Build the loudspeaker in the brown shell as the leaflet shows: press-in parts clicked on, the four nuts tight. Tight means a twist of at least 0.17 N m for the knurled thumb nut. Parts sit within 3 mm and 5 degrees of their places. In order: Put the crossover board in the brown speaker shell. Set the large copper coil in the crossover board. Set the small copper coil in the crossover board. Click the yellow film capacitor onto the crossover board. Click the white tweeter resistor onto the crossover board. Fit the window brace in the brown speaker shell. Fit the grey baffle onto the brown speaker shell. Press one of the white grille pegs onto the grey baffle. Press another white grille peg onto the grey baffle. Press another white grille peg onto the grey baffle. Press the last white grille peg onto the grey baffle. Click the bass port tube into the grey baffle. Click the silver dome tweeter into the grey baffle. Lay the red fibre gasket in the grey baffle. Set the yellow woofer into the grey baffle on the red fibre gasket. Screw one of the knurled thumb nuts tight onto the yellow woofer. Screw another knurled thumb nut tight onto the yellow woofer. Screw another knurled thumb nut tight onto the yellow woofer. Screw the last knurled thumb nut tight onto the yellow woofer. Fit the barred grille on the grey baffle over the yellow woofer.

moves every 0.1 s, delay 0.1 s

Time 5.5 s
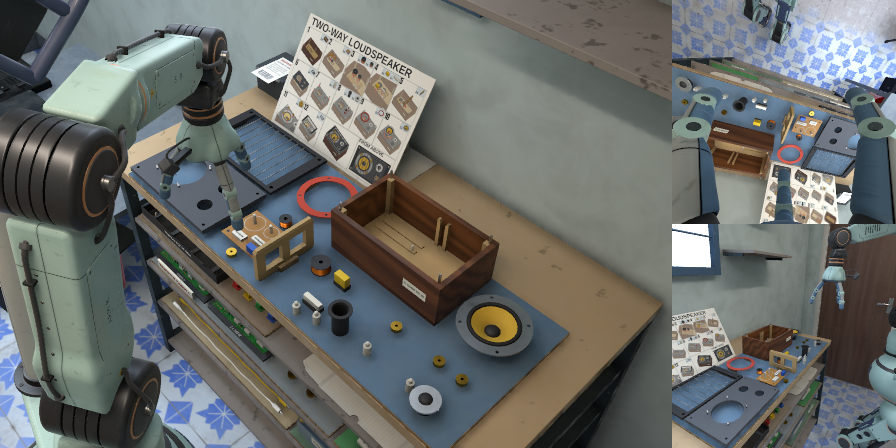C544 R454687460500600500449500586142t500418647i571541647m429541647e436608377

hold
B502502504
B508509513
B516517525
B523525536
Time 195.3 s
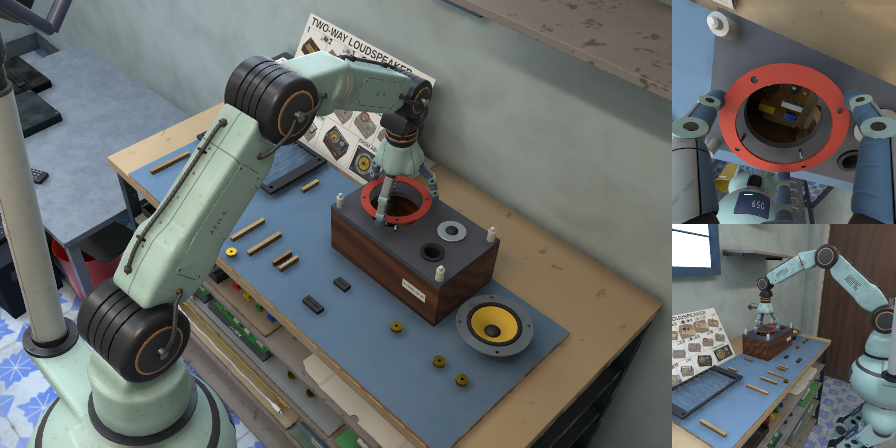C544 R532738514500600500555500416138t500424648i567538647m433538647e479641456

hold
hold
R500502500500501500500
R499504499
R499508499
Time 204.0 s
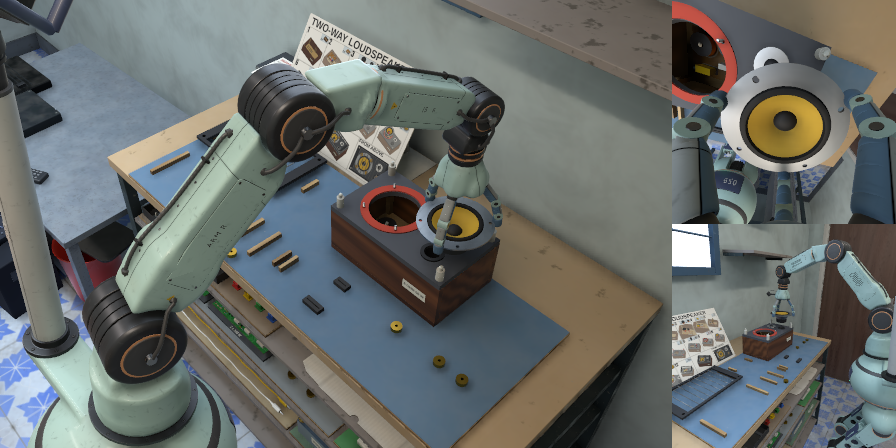C544 R555722484500600500552500415136t500426648i567539647m434538648e486634439

R467491545
R467492545
R468494543501499500500i448473499
R471500539
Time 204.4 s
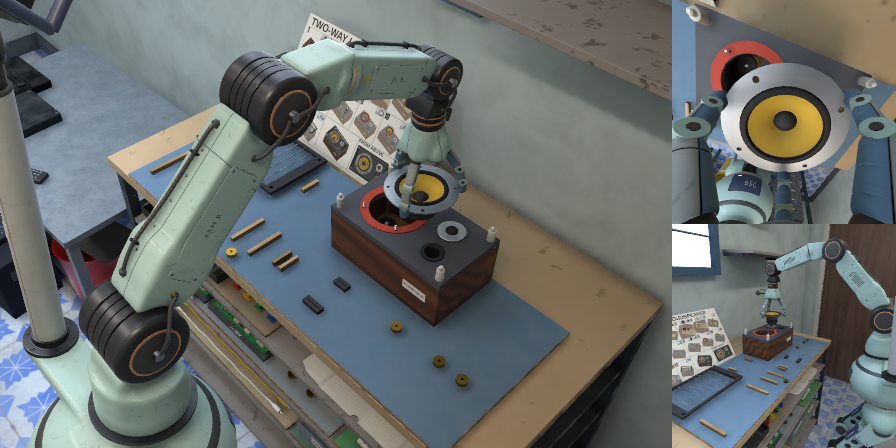C544 R542719501501600499553499415136t500426648i567539647m435538648e479634446

R479514529
R488528516
R495536506
R499536500
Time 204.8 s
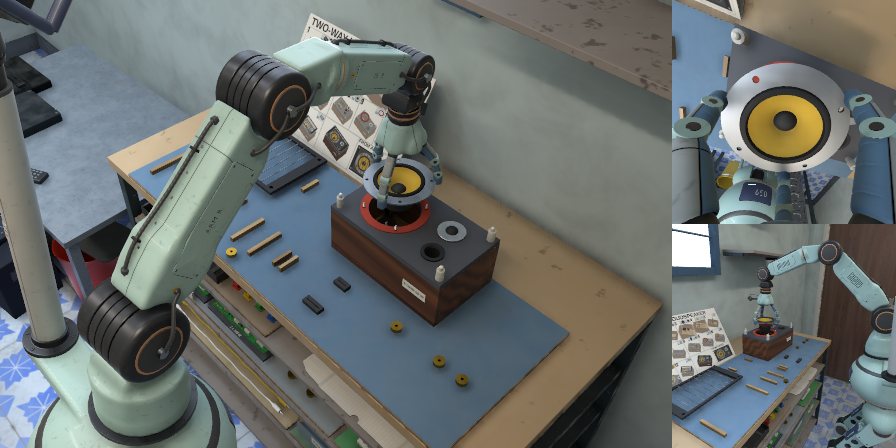C544 R533727515501600500553500415136t500426648i567539647m434538648e477637453

R500524499
R500509499
R499501499i447474499m552475499
hold
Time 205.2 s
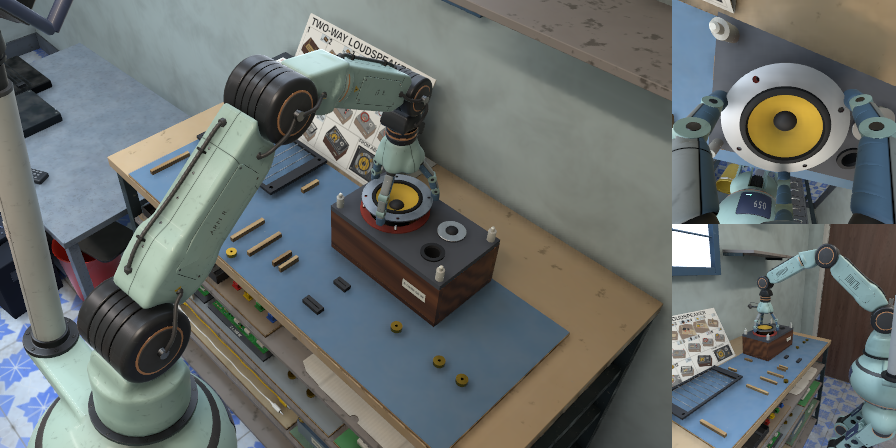C544 R533737515500600500553500415136t500426648i567539647m434538648e479640455

R500498500
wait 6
R499497499
hold
hold
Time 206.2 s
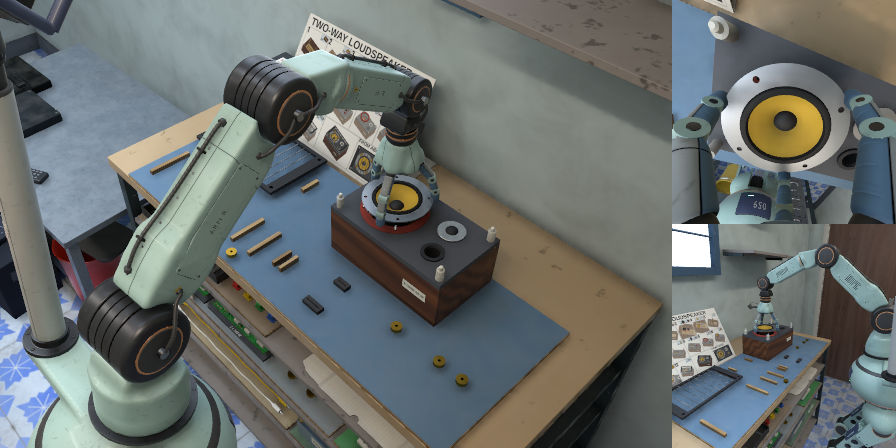C544 R532737515501600500553500415136t500426649i567539647m435538648e479640455

R500498500
hold
R499499500500499501500
R498501499
R498508499
R499512499
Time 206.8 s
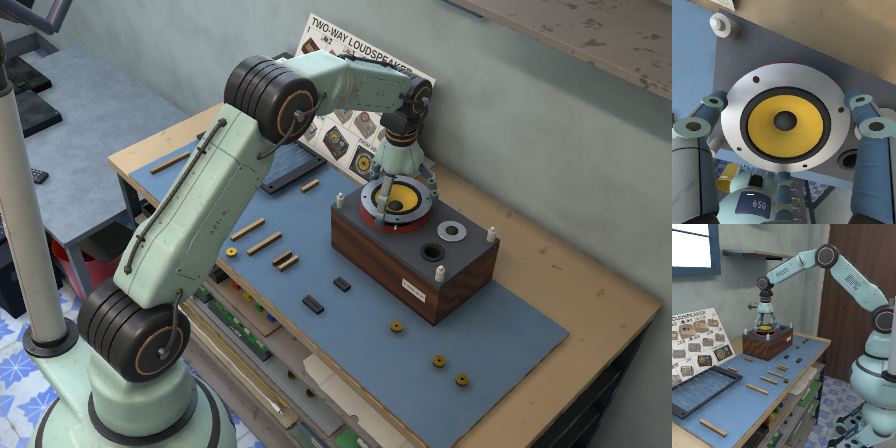C544 R532737514500600500554500416136t500426649i567539647m435538648e479641455

R499510500
R500504500t500533502i446475499m552475499
hold
hold
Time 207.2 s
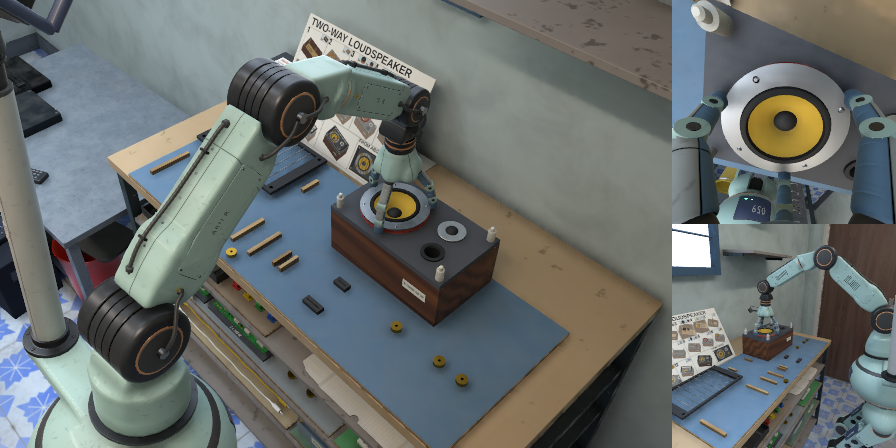C544 R532742514500600500554500416136t500426648i567539647m435538648e480642456

Rt500532502i449474500m550475500
R500500500t500515503i475488505m524489505
Rt500499500i500501500m500500501
Rt500498500i502501500m498501500
Rt500497500
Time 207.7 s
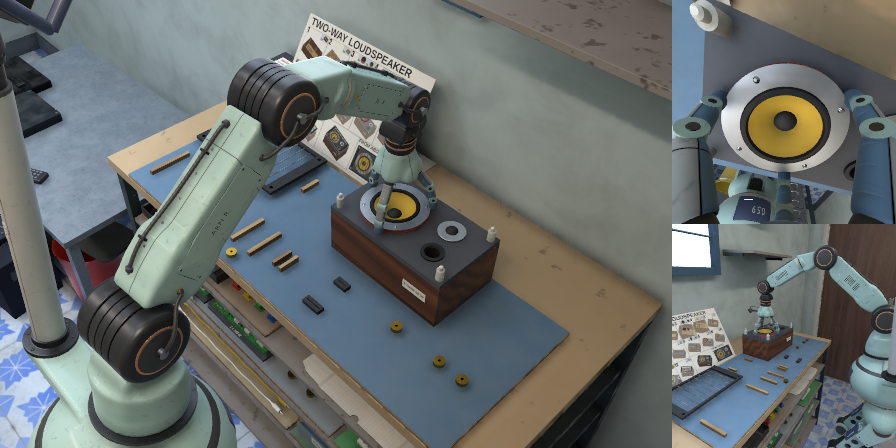C544 R532742514500600500554501416139t500424648i568540647m432539648e480642456

hold
hold
R500492500
R500478500t500499500i500499500m499500500
R500473496500495500500t500509498i491494499m508495499
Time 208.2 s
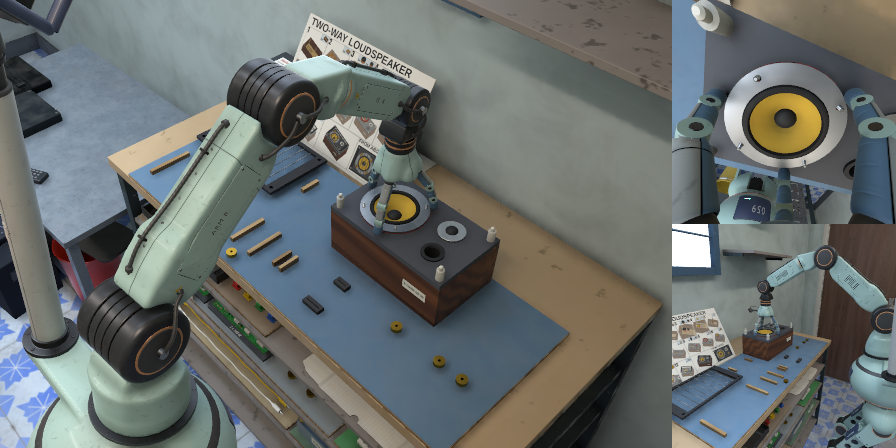C544 R532741514500600500554500416142t500422648i569541647m432540648e480642456

R500478489500488500500
R500487484500482500500t500508498i491495499m508496499
R500492482500479500500t500507499i490494499m508495499
R500495482500478500500t500506500i489494500m510495500
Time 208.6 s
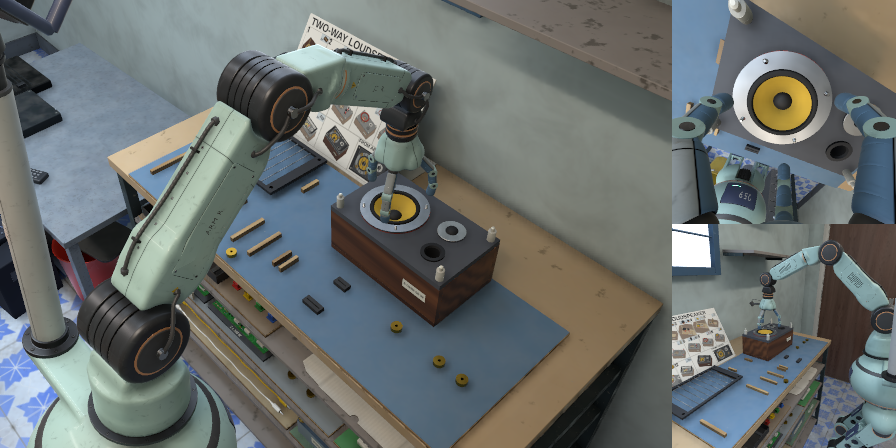C544 R532732510500600500567500426122t500431647i560535646m440535647e477636452

R500496481500478500500t500506500i489494500m510494500
R500497481500477500500t500506500i488493500m510494500
R500496481500477500500t500507500i489494500m510494500
R500496481499478500500t500508500i489494500m510494500
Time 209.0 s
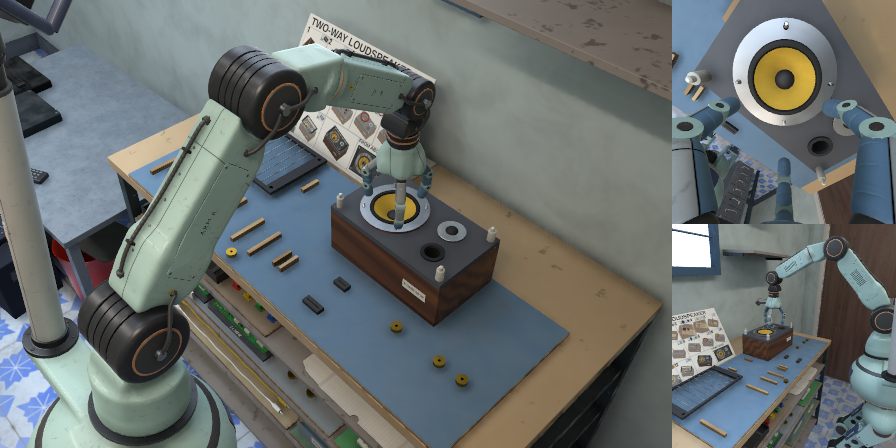C544 R532730503500600501586500448102t500438646i549528646m450529647e476632447

R500496481499478500500t500508500i490494500m510494500
R500497481500478500500t500509500i490494500m510494500
R500496481500478500500t500509500i490494500m510494500
R500496481500478500500t500512500i490494500m511494500
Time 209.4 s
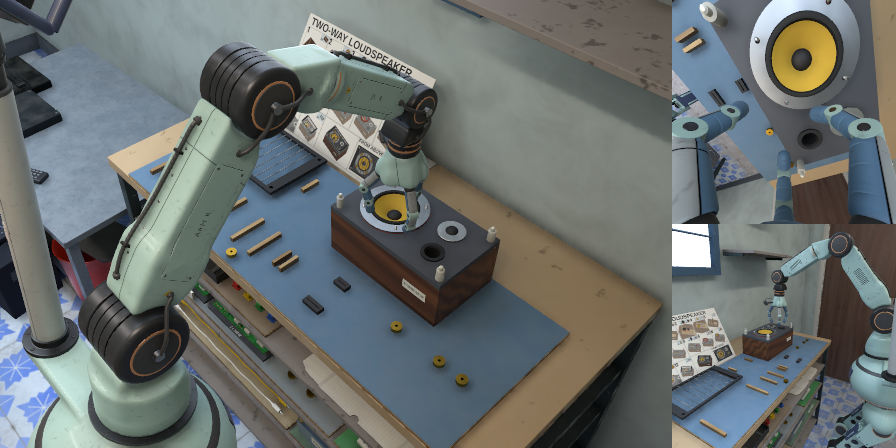C544 R532728494500600500599500484073t500449646i534520646m463521647e474628442

R500496481500477500500t500512500i491495500m511494500
R500497481499477500500t500512500i496498500m505497500
R500496481499477500500t500512500i497498500m505497500
R500496481500478500500t500506500i499499500m502499499
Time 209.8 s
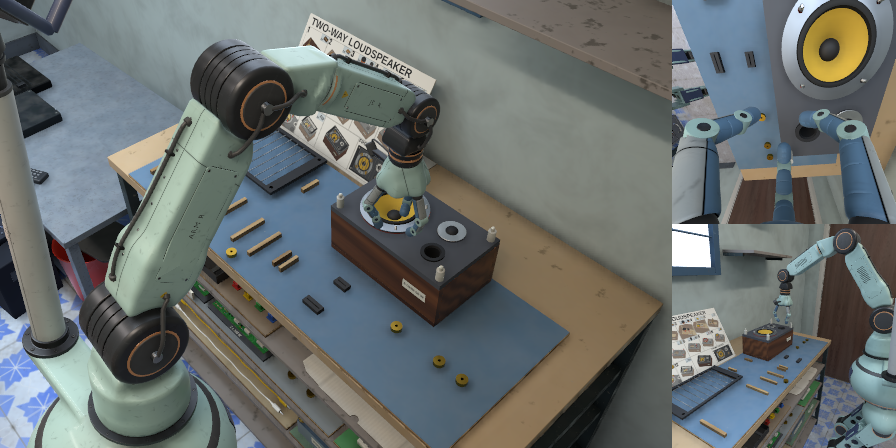C544 R532727487500600501599500513048t500462647i524514646m474515647e472624437

R500496481500478500500t500512496i482490493m519489492
R500496481499477500500t500504500i499500500m501499500
R500496481499477500500t500510497i490494495m511494495
R500496482500478500500t500499502i508504503m492505503
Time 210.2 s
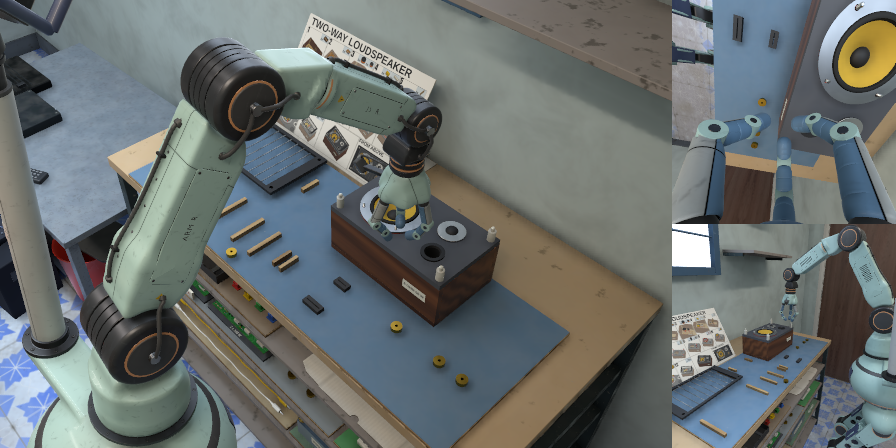C544 R532725477500600500587500550023t500475645i515509644m485508643e470621433

R500497481500478500500
R500496481500478500500t500496502
R500496481499478501500
R500497481499478501500
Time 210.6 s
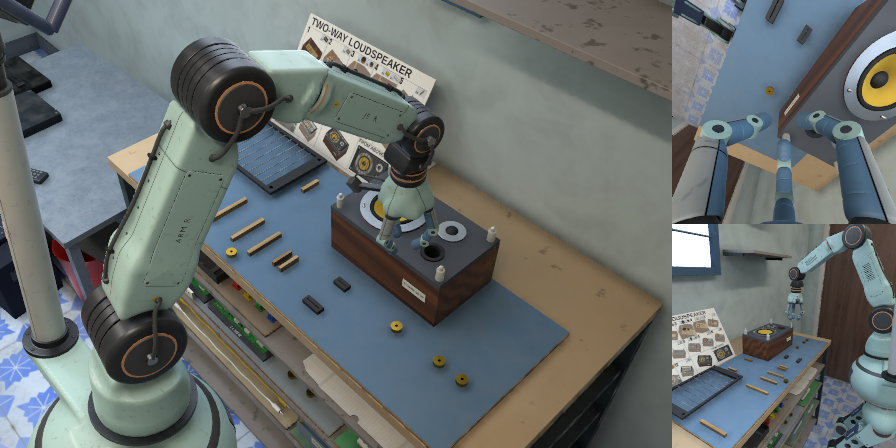C544 R532724469500600500566500575033t500475646i521512646m479513646e468619429

R500499481500477500500
R500506483500479500500
R499515486500484500500
R500526491500490500500
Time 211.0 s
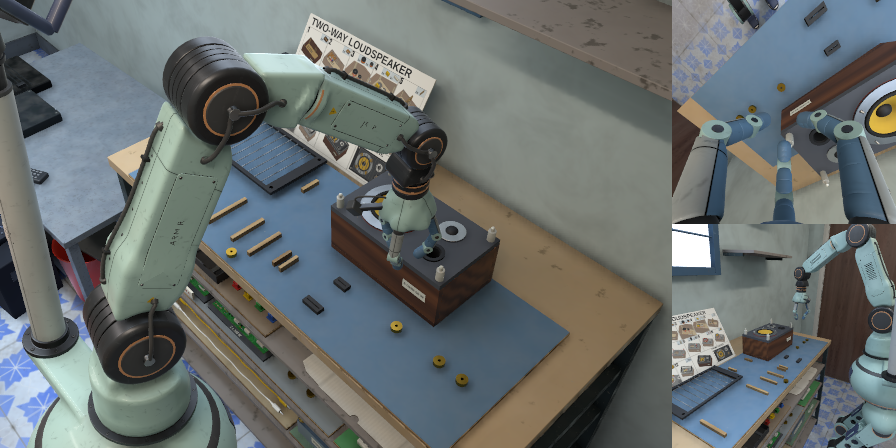C544 R531724461500600500538500593035t500474647i522513646m478513646e467617426

R500536497
R500543500499499500500
R500545500
R499545500
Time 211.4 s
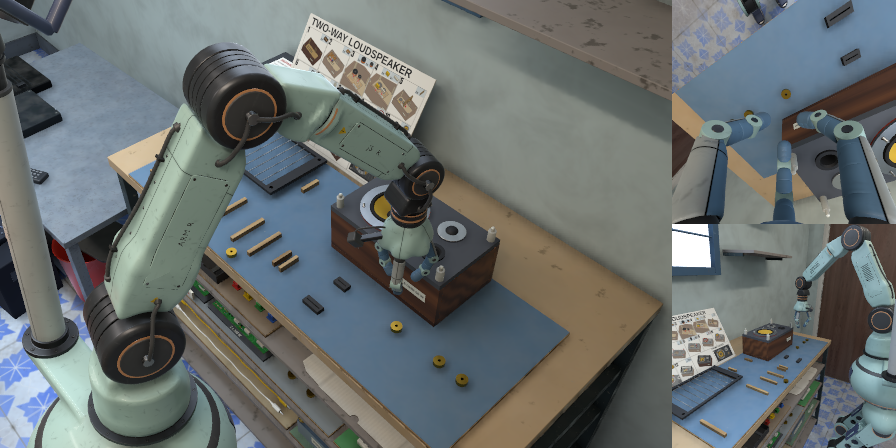C544 R532738459499600499529501596035t500474647i522513646m478513646e473621429

R499544500
R499543500
R499541500
R499531500
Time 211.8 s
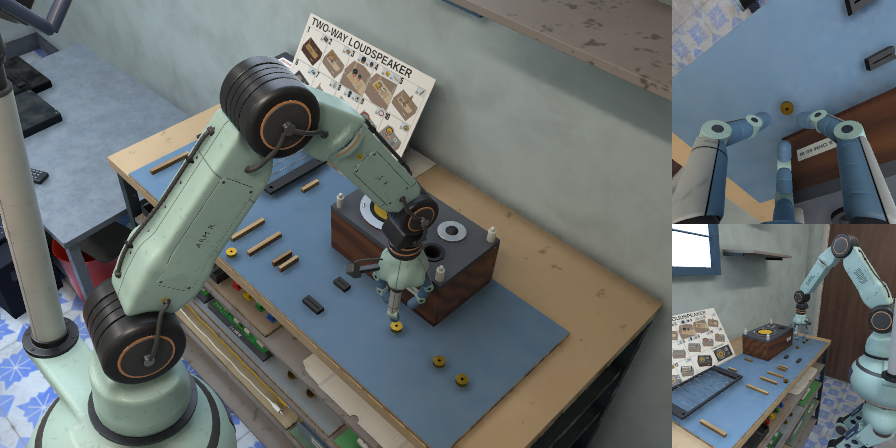C544 R531755459499600499529501596035t500474647i522513646m478513646e482629434

R500515500
R500505500
R500502499
hold
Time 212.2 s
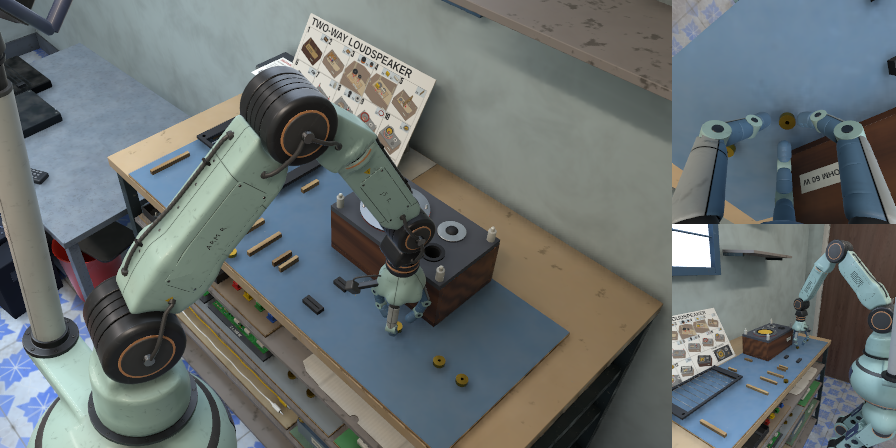C544 R531766459499600499529501596035t500474647i522513646m478513646e487634437

hold
R500501501
R501504502
R502508503501500499500
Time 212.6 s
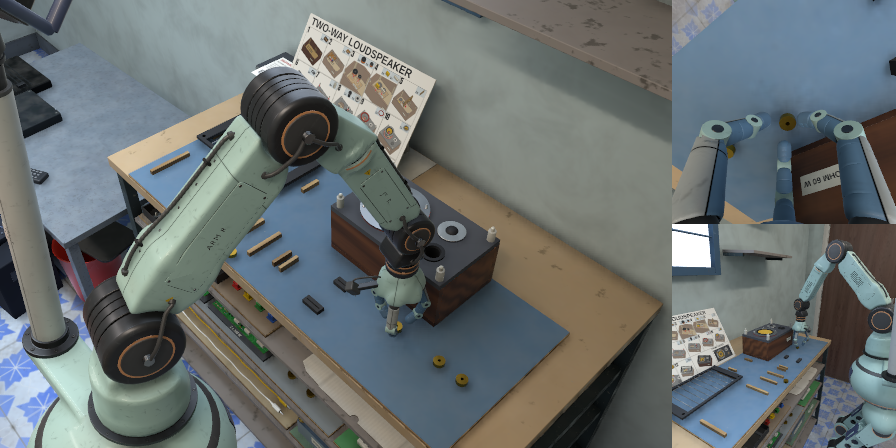C544 R531767459500600499529501596035t500474647i522513646m478513646e487634437

R502511502
R500512501
R500509500
R500504500
